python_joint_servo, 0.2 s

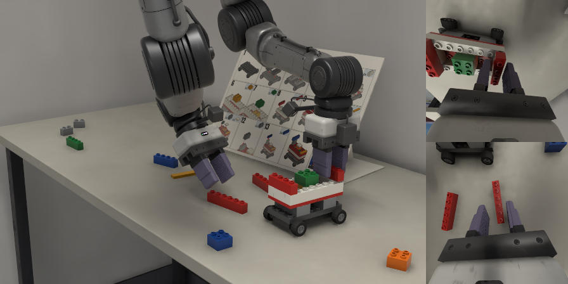R joints 17 2 -113 77 -11 -103 -39, 153 9 55, 57 -34 -75, -52 -86 0, 36. L joints 16 5 -54 79 16 -85 7, 370 -2 98, -1 1 -100, 70 72 0, 27. Torso joints 589. Base. Camera 404 -1137 488, -21 93 -29, 97 22 0
right.servo_j([0.293, 0.027, -1.966, 1.350, -0.189, -1.789, -0.682])
right.gripper.move(0.036)
left.servo_j([0.283, 0.084, -0.941, 1.372, 0.279, -1.487, 0.120])
left.gripper.move(0.027)
torso.move(0.589)
base.move(0.000, 0.000, 0.000)

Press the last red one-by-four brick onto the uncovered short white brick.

left.gripper.move(0.038)
